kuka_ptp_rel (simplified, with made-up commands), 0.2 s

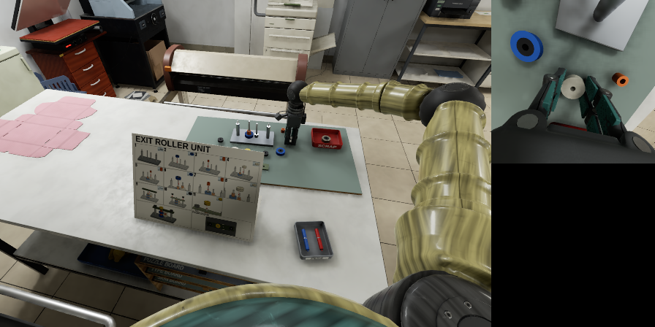R joints 93 60 67 78 96 70 -41, 802 -563 33, 0 0 -100, 85 -53 0, 36. Torso joints 816. Base. Head -24 46. Camera 124 -35 725, 64 -28 -72, -41 -91 0

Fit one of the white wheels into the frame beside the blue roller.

PTP_REL {A1 1.36, A2 0.43, A3 0.07, A4 0.68, A5 0.14, A6 1.29, A7 0.17}
GRIP(26.9)
